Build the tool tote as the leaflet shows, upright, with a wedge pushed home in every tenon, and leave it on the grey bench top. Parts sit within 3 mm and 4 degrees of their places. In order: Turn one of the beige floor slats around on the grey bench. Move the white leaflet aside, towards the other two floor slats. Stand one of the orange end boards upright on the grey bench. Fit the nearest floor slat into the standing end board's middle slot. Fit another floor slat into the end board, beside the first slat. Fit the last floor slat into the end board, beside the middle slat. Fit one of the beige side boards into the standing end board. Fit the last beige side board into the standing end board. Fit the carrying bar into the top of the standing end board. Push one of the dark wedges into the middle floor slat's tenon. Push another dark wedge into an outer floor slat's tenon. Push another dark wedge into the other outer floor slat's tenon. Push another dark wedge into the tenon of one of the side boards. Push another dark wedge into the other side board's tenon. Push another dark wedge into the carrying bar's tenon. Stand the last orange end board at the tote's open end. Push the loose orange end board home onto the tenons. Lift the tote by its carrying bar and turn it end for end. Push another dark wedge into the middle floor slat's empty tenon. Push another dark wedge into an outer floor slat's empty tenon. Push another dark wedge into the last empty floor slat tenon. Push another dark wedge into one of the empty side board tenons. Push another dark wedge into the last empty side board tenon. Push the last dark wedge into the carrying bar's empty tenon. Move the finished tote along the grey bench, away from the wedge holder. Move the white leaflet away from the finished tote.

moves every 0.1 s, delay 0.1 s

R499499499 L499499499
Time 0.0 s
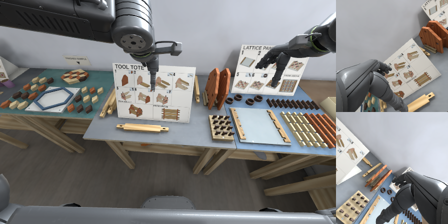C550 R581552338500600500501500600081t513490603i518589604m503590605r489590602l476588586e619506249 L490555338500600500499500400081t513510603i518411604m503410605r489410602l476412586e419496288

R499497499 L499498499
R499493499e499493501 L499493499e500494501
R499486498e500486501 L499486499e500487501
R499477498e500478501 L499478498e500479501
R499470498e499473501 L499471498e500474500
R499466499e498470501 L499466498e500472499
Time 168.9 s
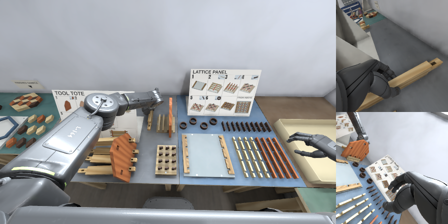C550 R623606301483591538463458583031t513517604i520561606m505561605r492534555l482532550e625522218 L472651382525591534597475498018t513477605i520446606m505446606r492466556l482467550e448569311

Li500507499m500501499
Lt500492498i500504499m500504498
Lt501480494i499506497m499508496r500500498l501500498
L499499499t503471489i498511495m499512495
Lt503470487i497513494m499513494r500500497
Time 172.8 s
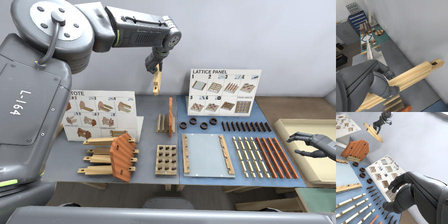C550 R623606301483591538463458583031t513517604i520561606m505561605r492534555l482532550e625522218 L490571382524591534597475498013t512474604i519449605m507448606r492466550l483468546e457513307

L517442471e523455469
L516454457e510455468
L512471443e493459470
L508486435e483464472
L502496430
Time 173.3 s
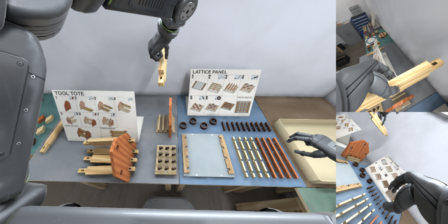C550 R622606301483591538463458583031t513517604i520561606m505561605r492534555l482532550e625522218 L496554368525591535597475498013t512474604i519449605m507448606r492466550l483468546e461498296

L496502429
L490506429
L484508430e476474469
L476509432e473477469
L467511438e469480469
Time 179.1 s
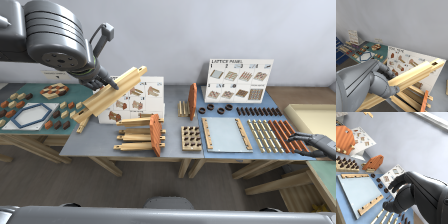C550 R623606301483591538463458583031t513517604i520561606m505561605r492534555l482532550e626522218 L456557328537590521578482440013t512474604i519449605m507448606r492466550l483468546e396499265

L455506493504524501500e450586469
L457513493504524501500e461586467
L460520492504524501500e471582464
L466528492504524501500
L472534492504524500500
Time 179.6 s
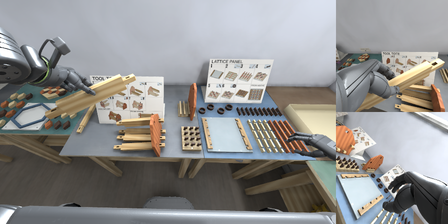C550 R623606301483591538463458583031t513517604i520561606m505561605r492534555l482532550e626522219 L439560326542590512553487416013t512474604i519449605m507448606r492466550l483468546e375532253

L479539493504524500500
L484541493504524499500
L488543494505524499500
L491544494504524499500e501521474
L495547494504522499500e501509480
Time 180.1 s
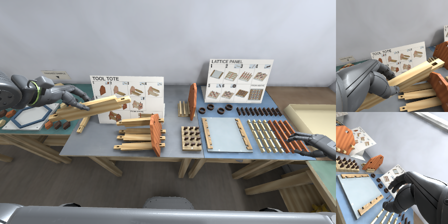C550 R623606301483591538463458583031t513517604i520561606m505561605r492534555l482532550e626522219 L431576323545589502521491403013t512474604i519449605m507448606r492466550l483468546e373553239

L497551493503518499500e501500486
L503557492502512499500e499493491
L507562490e499490498
L514565490e498487510
L520565489e499488522
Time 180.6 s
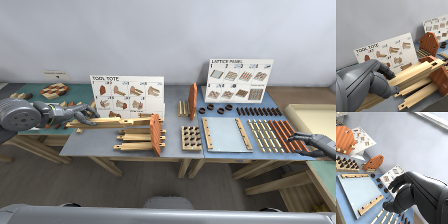C550 R623606301483591538463458583031t513517604i520561606m505561605r492534555l482532550e626522219 L431600320546589494498495400013t512474604i519449605m507448606r492466550l483468546e373553235

L524564489
L526561489500500500500
L525557490e505502541
L523552491e506508539
L519545493e507513534
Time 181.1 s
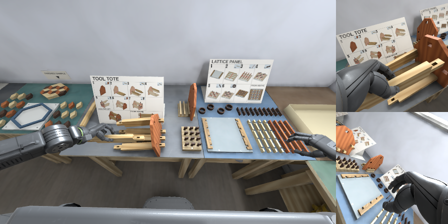C550 R623606301483591538463458583031t513517604i520561606m505561605r492534555l482532550e626522219 L440625317545589494498495400013t512474604i519449605m507448606r492466550l483468546e374551249

L514537496
L509525497
hold
hold
hold
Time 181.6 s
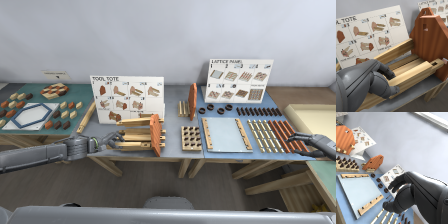C550 R623606301483591538463458583031t513517604i520561606m505561605r492534555l482532550e626522219 L444638315546589494498495400013t512474604i519449605m507448606r492466550l483468546e375555256

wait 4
L500499499
L501499499
hold
hold
hold
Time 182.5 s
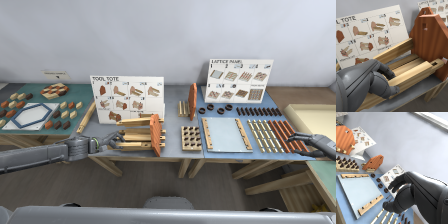C550 R623606301483591538463458583031t513517604i520561606m505561605r492534555l482532550e626522219 L445638315546589494498495400013t512474604i519449605m507448606r492466550l483468546e375555257

L500500499498500500500
L501500500496500500500
L502500501494500500500
L503499501494500500500
hold
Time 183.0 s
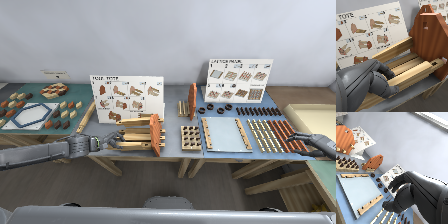C550 R623606301483591538463458583031t513517604i520561606m505561605r492534555l482532550e626522219 L445638316546588490498490401013t512474604i519449605m507448606r492466550l483468546e376555258

hold
L500499499499500501500
hold
L500499499500500500500
hold
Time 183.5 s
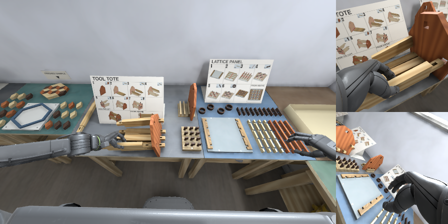C550 R623606301483591538463458583031t513517604i520561606m505561605r492534555l482532550e626522219 L446638316545588488498487401013t512474604i519449605m507448606r492466550l483468546e376555260

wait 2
L503499499
L506499499500499500500
L508499499
L508499499
L508498499
L507498499
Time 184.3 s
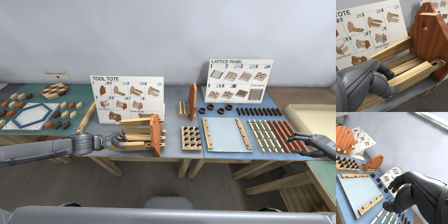C550 R623606301483591538463458583031t513517604i520561606m505561605r492534555l482532550e626522219 L448638316546588488499487401013t512474604i519449605m507448606r492466550l483468546e377556261

hold
hold
hold
hold
L506499498
L511498498
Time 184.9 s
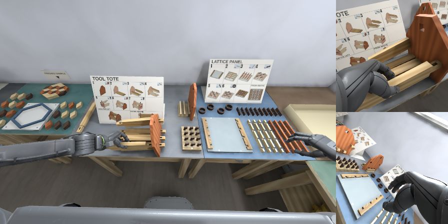C550 R623606301483591538463458583031t513517604i520561606m505561605r492534555l482532550e626522219 L450638316546588488499487401013t512474604i519449605m507448606r492466550l483468546e377556262

L516497498
L517497498
L518497498
L517497498
L512497498500500499500
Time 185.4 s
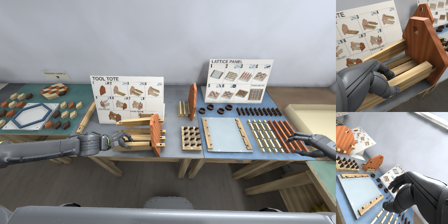C550 R623606301483591538463458583031t513517604i520561606m505561605r492534555l482532550e626522219 L456637315545588488499487401013t512474604i519449605m507448606r492466550l483468546e379558266

hold
hold
hold
hold
L500500499500500499500
L500501499
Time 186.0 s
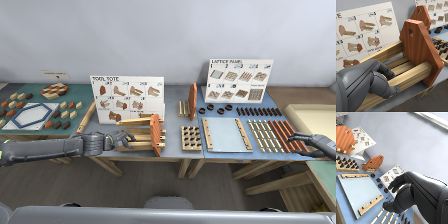C550 R623606301483591538463458583031t513517604i520561606m505561605r492534555l482532550e626522219 L459636315546588488499487401013t512474604i519449605m507448606r492466550l483468546e379559267

L499502500500500498500
L499503500500500497500
hold
hold
hold
